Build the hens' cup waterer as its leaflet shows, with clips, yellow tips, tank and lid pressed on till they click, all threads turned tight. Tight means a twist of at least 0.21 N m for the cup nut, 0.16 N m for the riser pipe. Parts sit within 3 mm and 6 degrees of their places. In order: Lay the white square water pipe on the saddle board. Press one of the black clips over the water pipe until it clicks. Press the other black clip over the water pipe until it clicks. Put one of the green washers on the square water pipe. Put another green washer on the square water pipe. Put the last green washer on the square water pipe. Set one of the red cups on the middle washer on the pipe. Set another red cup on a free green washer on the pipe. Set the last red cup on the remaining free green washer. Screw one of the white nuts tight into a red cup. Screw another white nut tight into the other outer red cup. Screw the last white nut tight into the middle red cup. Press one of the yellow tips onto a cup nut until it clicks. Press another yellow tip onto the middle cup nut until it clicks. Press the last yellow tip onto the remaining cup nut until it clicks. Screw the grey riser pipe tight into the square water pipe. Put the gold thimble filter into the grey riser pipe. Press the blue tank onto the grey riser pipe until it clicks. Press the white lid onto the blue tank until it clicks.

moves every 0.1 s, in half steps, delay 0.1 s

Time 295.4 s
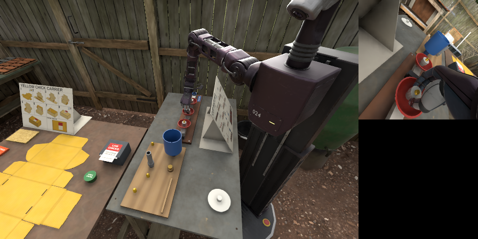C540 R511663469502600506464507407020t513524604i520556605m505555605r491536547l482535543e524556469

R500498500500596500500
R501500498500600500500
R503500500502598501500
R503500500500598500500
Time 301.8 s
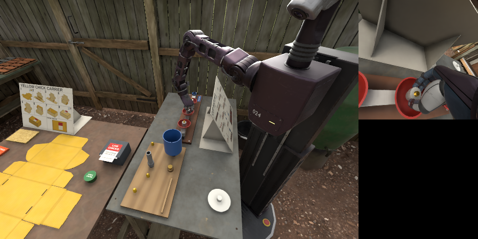C540 R512663468492599511561514422020t513521604i520554605m505555605r492535548l482534543e518555464

R498500499502618501500
R498500499502618501500
R498500499502618501500
R500500500500618500500
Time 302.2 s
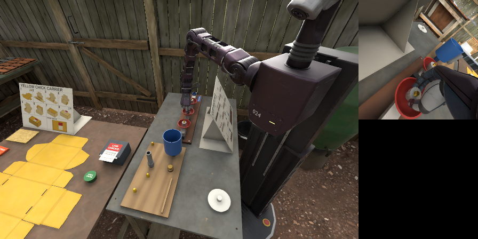C540 R511663468503599514483514402020t513521604i520554605m505555605r492536547l482535543e522554467

R500500500500618500500
R500498500502618501500
R502498501502614501500
R502500501500612500500
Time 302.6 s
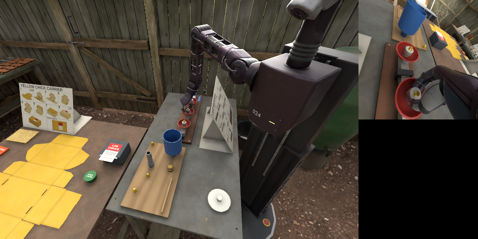C540 R511663468512599508416514447020t513521604i520554605m505555605r492536547l482535543e527551470

R502500501500612500500
R503500500501606498500
R503500500501594498500
R503500500501562498500
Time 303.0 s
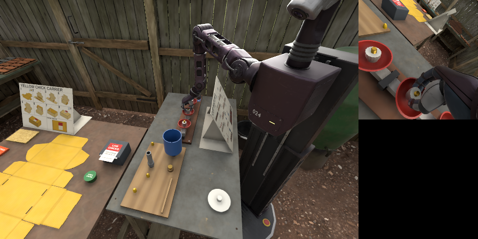C540 R511663468514599497403514520020t513521604i520554605m505555605r492536547l482535543e529550470

hold
R502498497500506500500
hold
hold
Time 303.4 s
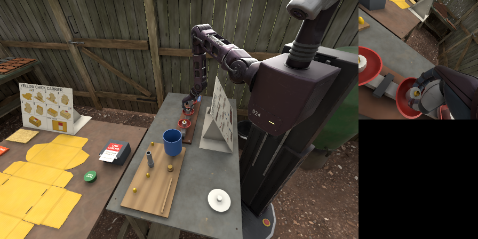C540 R511663469513599495409514538020t513522604i520554606m505555605r492536547l482535543e528551470

R501500498500498500500t501509498i499495499m500495498
R501500498500492500500t500502500i500499500m500499500
R501500498500472500500t500498500i500502500m500502500
R500500497500450500500t500496500i500504500m500504500
R499500494500422500500t499494500i500508500m500507500r500499501l500500501
